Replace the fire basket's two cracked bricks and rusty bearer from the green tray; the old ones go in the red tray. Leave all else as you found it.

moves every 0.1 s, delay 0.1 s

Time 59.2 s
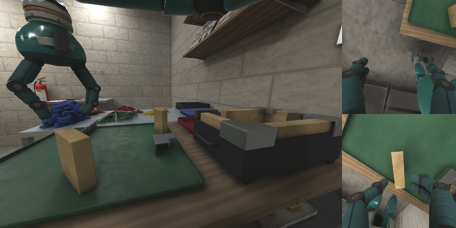C512 R446510308500600500557500582046t500468645i512531647m488531647e520454314 L396477232500600500590500543126t500575645i512426647m488426647e381445163 E474512

R497526501e498511501
R498528500500499500500e498511501
R499523500500499500500
R499515500
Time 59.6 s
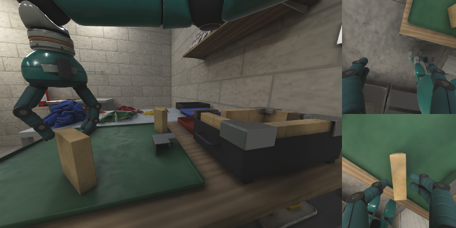C512 R444521308500600500556500583046t500468645i512531647m488531647e519458315 L396477232500600500590500543126t500575645i512426647m488426647e381445163 E474512

R500508500
hold
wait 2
Rt500504500i500495500m500495500
hold
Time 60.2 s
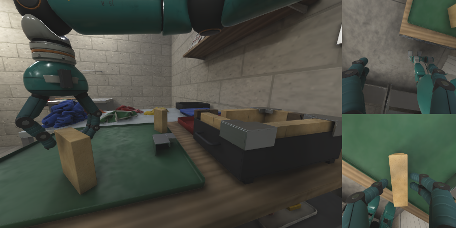C512 R444524308500600500555500583046t500468645i512531647m488531647e519461315 L396477232500600500590500543126t500575645i512426647m488426647e381445163 E474512

Rt500504500i500495500m500495500
Rt500504500i500495500m500495500
Rt500504500i500495500m500495500
Rt500504500i500495500m500495500
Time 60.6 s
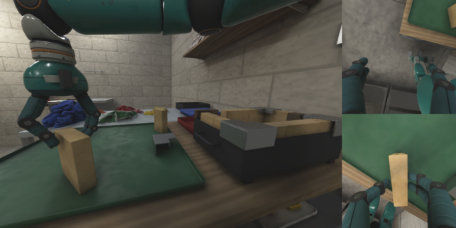C512 R444524308500600500556500583034t500473645i512525647m488525647e519460315 L396477232500600500590500543126t500575645i512426647m488426647e381445163 E474512

Rt500504500i500501500m500501500
Rt500504501i500501500m500501500
Rt500505499i500494499m500494499
Rt500517493i500482495m500482495
Rt500529485i500473489m500473489
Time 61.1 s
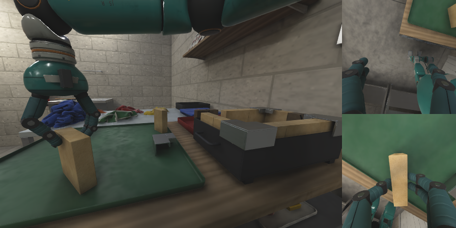C512 R444524308500600500556500583028t500478645i512523647m488523647e519460315 L396477232500600500590500543126t500575645i512426647m488426647e381445163 E474512

Rt500532482i500472488m500472488
Rt500533482i500471488m500471488
Rt500532483
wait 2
R500493500
R500486500
R500476501500501501500
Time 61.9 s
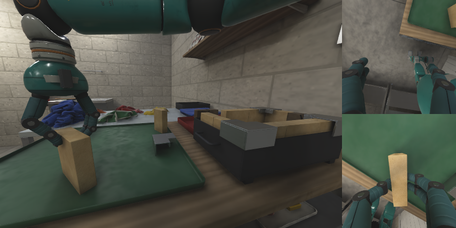C512 R445524308500600500555500583025t500479645i512522647m488522647e519460315 L396477232500600500590500543126t500575645i512426647m488426647e381445163 E474512

R502465501500504501500
R507454504500512500500
R513447507500520500500
R524449513500525500500
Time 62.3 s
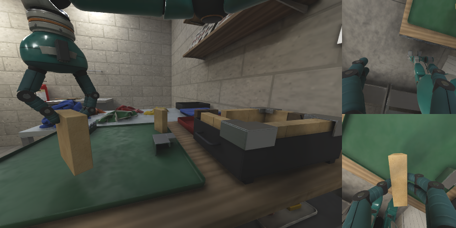C512 R446510309499600500562500578025t500479645i512521647m488522647e521453314 L396476232500600500590500543126t500575645i512426647m488426647e381445163 E474512

R534454518499529500500
R543464524499532499500
R547471527500534499500
R549479527500535499500e546485504
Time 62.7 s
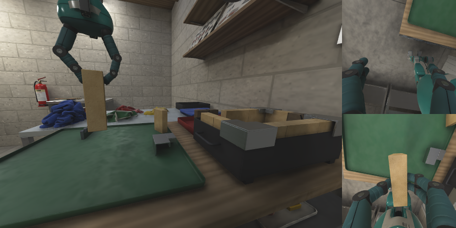C512 R460491317499600500590501544025t500479645i512521647m488522647e535443317 L396476232500600500590500543126t500575645i512426647m488426647e381445163 E474512

R551484527500537500500e547489503
R551489527500537500500e547494501
R552492528500537499500e545496499
R552494529500536499500e543498496
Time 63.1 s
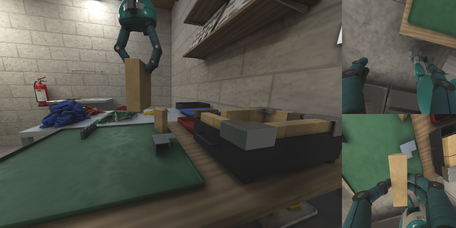C512 R482485329499600500599501490025t500479645i512522647m488522647e556439318 L396477232500600500590500543126t500575645i512426647m488426647e381445163 E474512

R552497528499536499500e542500494
R553497529500536500500e540499492
R553499529500535499500e537502491
R553500529500534499500e534503490
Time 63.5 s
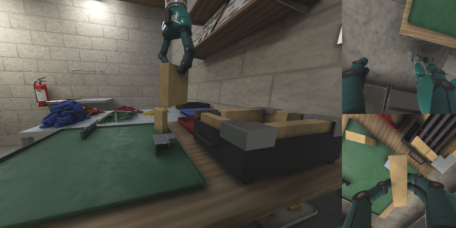C512 R505484342499600500579501438025t500479645i512521647m488522647e575439316 L396477232500600500590500543126t500575645i512426647m488426647e381445163 E474512

R552502528500531499500e529504491
R549502527500527500500e527504490
R544507523500522500500e521506493
R532508517500515499500e515505494
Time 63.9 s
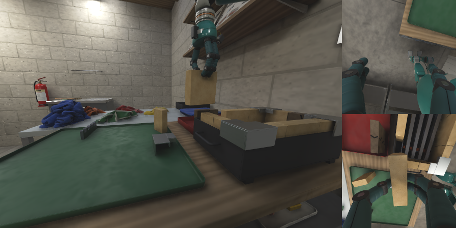C512 R528485355499600499542500409025t500479645i512522647m488522647e588440312 L396476232500600500590500543126t500575645i512426647m488426647e380445163 E474512

R518507510500509499500
R506504504
R501499500501501500500
R500497499
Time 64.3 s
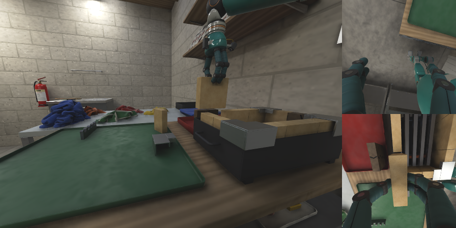C512 R538490361499600499526499403025t500479645i512522647m488522647e592442311 L396476232500600500590500543126t500575645i512426647m488426647e380445163 E474512

hold
hold
R500500499499500500500
R500503499
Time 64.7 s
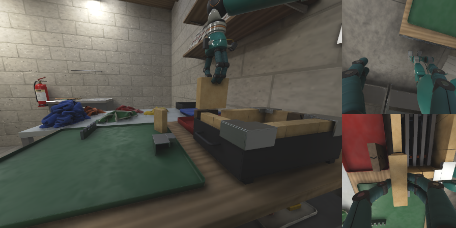C512 R538490361499600500526500403025t500479645i512522647m488522647e593442311 L396476232500600500590500543126t500575645i512426647m488426647e380445163 E474512

R500506500499500500500
R500508500
R500507499
R502505499
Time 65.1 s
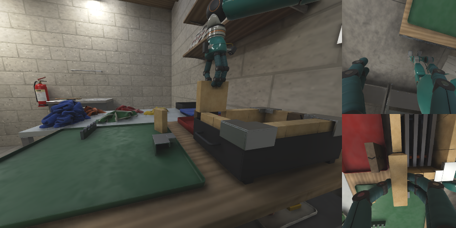C512 R538493361499600498526499403025t500479645i512522647m488522647e593444311 L396476232500600500590500543126t500575645i512426647m488426647e380445163 E474512

R503505500
R502506500
R501508500
R500511500
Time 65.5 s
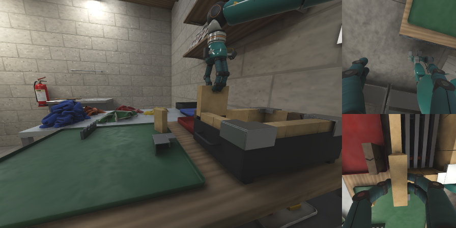C512 R539497361499600498526499403025t500479645i512522647m488522647e594445311 L396476232500600500590500543126t500575645i512426647m488426647e380445163 E474512

R499515500
R499517500
R499520501
R499521501
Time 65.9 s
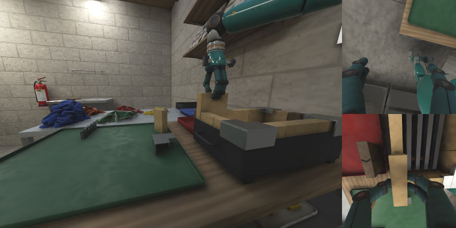C512 R539505361499600498526499403025t500479645i512522647m488522647e594447312 L396476232500600500590500543126t500575645i512426647m488426647e380445163 E474512

R499520501
R500516500
R500514499
R500512499
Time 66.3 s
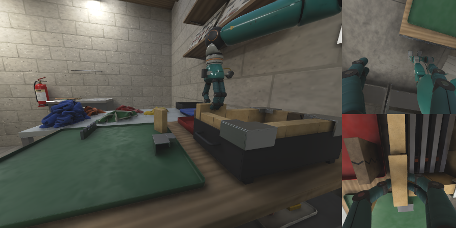C512 R538515362499600498526498403025t500479645i512522647m488522647e594451313 L396476232500600500590500543126t500575645i512426647m488426647e380445163 E474512

R500509499
R500505499
R500503499e499497500
R500502499
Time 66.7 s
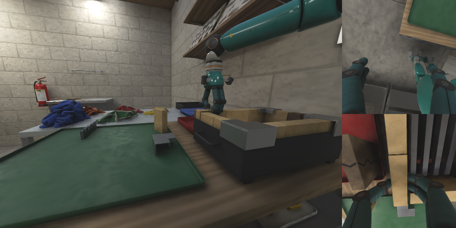C512 R538520361499600498526499403025t500479645i512522647m488522647e594452313 L396476232500600500590500543126t500575645i512426647m488426647e380444163 E474512

hold
hold
R500501500t500517494i500485495m500485495
Rt500500501i500499500m500499500
R500500499t500499500i500501500m500501500
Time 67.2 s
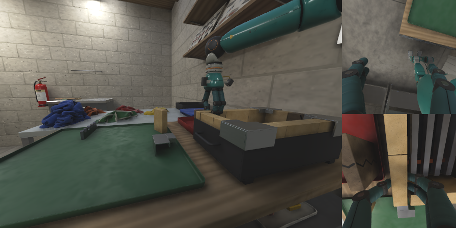C512 R538521361499600499526499403027t500478645i512522647m488522647e594452313 L396477232500600500590500543126t500575645i512426647m488426647e381445163 E474512

Rt500498500i500503500m500503500
R500500500t500498499i500504500m500504500
R500497500t500493500i500508500m500508500
R500488500t500491500
R499479499500501500500t500494500
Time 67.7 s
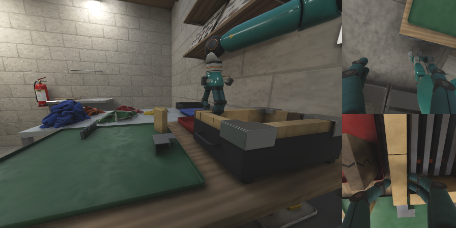C512 R538520361499600498526499403039t500472645i512528647m488528647e594452313 L396477232500600500590500543126t500575645i512426647m488426647e381445163 E474512

R492470496500507500500
R483465492500515500500
R470476485500524499500
R458490479500532499500
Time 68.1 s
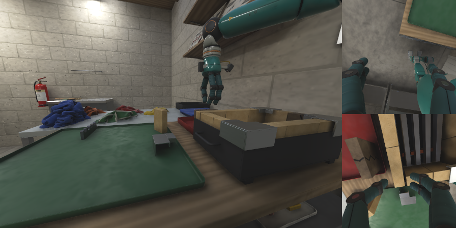C512 R533507359499600499509499400046t500468645i512531647m488531647e593448313 L396477232500600500590500543126t500575645i512426647m488426647e380445163 E474512

R455499478500535500500
R457502479500537500500e475492508
R459505480500538500500e474492507
R460508480501537500500
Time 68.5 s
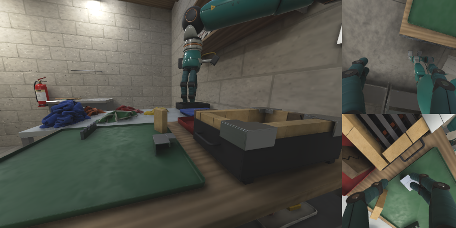C512 R514507349499600499457499410046t500468645i512531647m488531647e583445316 L396477232500600500590500543126t500575645i512426647m488426647e380445163 E474512

R462514481500537500500
R463520482500536500500
R468530484500535500500
R476536488500531500500
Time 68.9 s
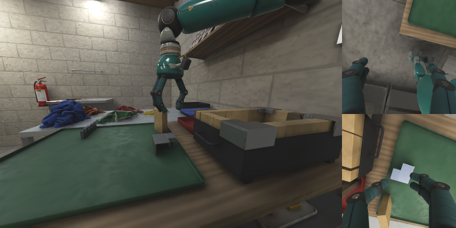C512 R497514340500600500416500446046t500468645i512531647m488531647e570444320 L396476232500600500590500543126t500575645i512426647m488426647e380445163 E474512

R486531493500522500500
R494520498500512501500
R499510499500505501500
hold
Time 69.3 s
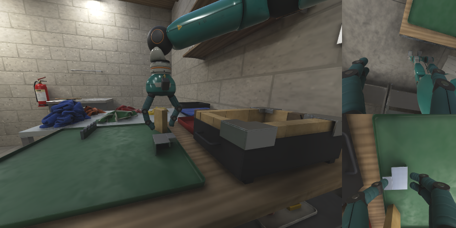C512 R492526338500600500404500472046t500468645i512531647m488531647e562449322 L396476232500600500590500543126t500575645i512426647m488426647e380445163 E474512

R500500500
hold
R500502500t500496500i500504499m500504499
R501509500t500489500i500510499m500510499e498500500
R501517500i500510500
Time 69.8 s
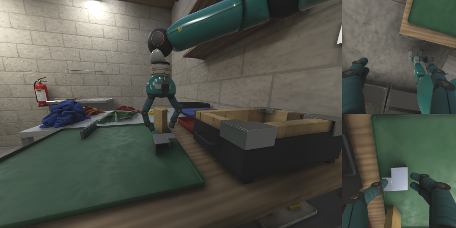C512 R492527338499600500404499473050t500466645i512533647m488533647e562449322 L396476232500600500590500543126t500575645i512426647m488426647e380445163 E474512

R500524500
R500529500i500503500m500503500
R500522500
R500514500
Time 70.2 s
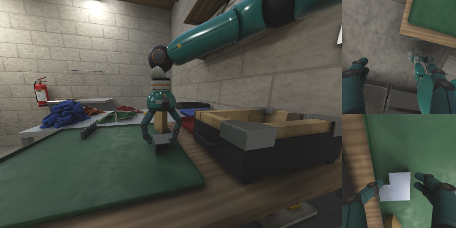C512 R492538338500600500404500472067t500457645i512542647m488541646e561453323 L396477232500600500590500543126t500575645i512426647m488426647e381445163 E474512

R500507500
hold
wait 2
Rt500505500i500495500m500495500
hold
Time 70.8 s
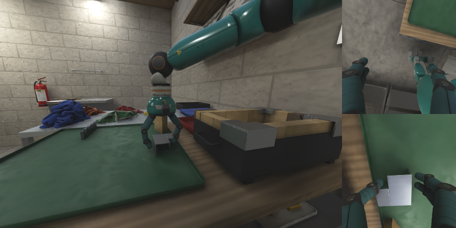C512 R492541338499600500404499472067t500457645i512542647m488541646e560455323 L396477232500600500590500543126t500575645i512426647m488426647e381445163 E474512

Rt500505500i500495500m500495500
Rt500505500i500495500m500495500
Rt500505500i500495500m500495500
Rt500505500i500495500m500495500
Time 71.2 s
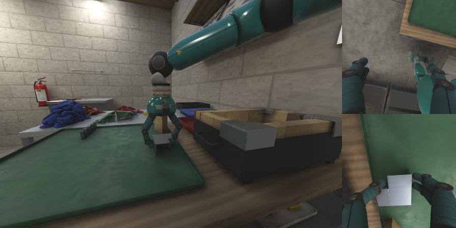C512 R492540338499600500404499472054t500464645i512535647m488535646e560455323 L396477232500600500590500543126t500575645i512426647m488426647e381445163 E474512

Rt500505500i500495500m500495500
Rt500504500i500495500m500501500
Rt500504500i500495500m500501500
Rt500512497i500491498m500490498
Rt500525492i500480495m500479495
